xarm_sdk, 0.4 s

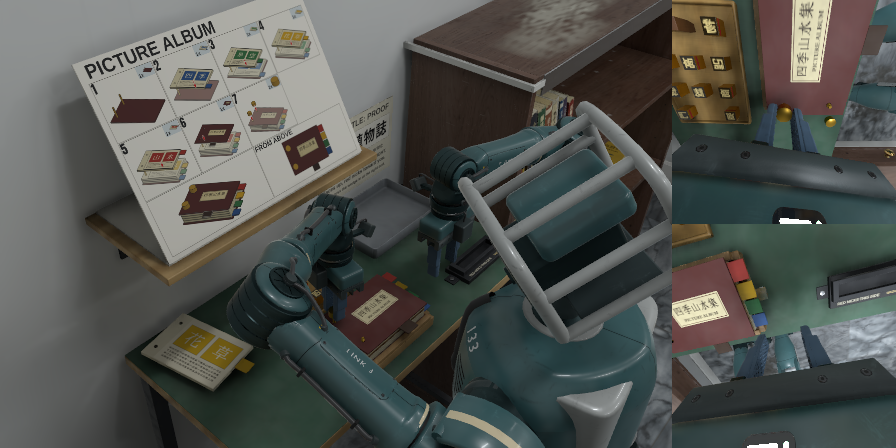R 296 -241 115, 0 -1 -100, -17 -99 1, 46. L 413 -48 91, -1 1 -100, -92 39 1, 21. Base. Camera -75 708 970, 43 -67 -61, -84 -54 0
right.set_servo_cartesian([296.4, -240.8, 115.3, 179.6, 0.2, -9.9])
right.set_gripper_position(354)
left.set_servo_cartesian([413.3, -48.3, 91.4, 179.5, 0.1, -112.8])
left.set_gripper_position(160)
base.move(0.0, 0.0, 0.0)

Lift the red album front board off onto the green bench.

right.set_servo_cartesian([294.5, -140.0, 99.4, 179.7, 0.2, -10.0])
left.set_servo_cartesian([408.9, -22.6, 107.1, 179.8, 0.2, -112.0])
left.set_gripper_position(0)
base.move(-0.2, -0.2, 0.0)
